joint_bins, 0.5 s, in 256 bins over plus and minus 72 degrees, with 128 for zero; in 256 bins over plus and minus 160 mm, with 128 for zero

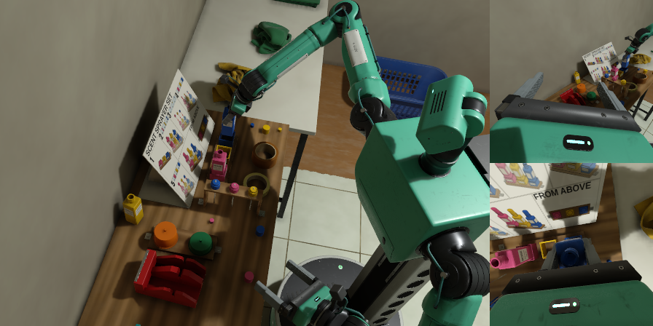R joints 44 105 -72 118 -115 45 54, 413 -609 156, 37 -17 -91, -42 -91 0, 45. L joints 26 35 -1 136 -101 63 -29, 497 152 444, 52 -85 -13, -82 -44 -38, 110. Torso joints 720. Camera 766 530 1426, -23 -57 -79, -96 25 9

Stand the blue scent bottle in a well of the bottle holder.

127 126 126 127 125 126 130 82 128 128 128 128 128 128 128 255 128
